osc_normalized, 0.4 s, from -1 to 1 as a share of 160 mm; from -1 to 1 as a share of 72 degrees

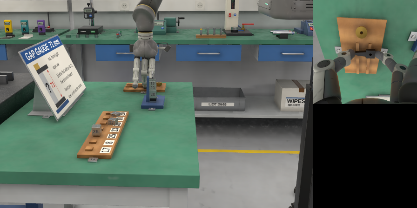R 563 -283 887, 0 0 -100, 2 100 0, 49, tips 0 -37 176, 30 123 158, 0 36 179, -30 125 157. Base. Camera 441 1365 1298, 5 -95 -30, -100 -5 -1

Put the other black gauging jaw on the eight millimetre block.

[0.000, 0.000, 0.000, 0.000, 0.000, 0.000, 0.59, 0.000, 0.077, -0.026, 0.000, -0.082, 0.066, 0.000, -0.140, -0.047, 0.000, -0.069, 0.057, 0.000, 0.000, 0.000]
